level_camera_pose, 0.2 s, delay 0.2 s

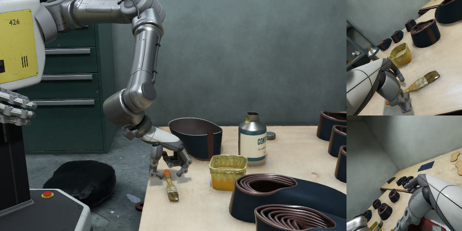R -335 346 1148, 88 35 31, 34 -3 -94, 104, tips 9 -10 133, 25 112 135, 7 113 135, -11 113 131. L -26 618 1327, 4 100 1, -98 4 -18, 19, tips 16 -26 122, 17 -75 123, 6 -47 80, -11 -43 71. Camera 644, -1 32 95, 100 3 0
R416587537588535531534497406104t500500500i500500500m500500500r500500500 L493654582504600501402504482019t500500500i500500500m500500500r500500500

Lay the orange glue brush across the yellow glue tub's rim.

L494659582504600501402504482019r500501500
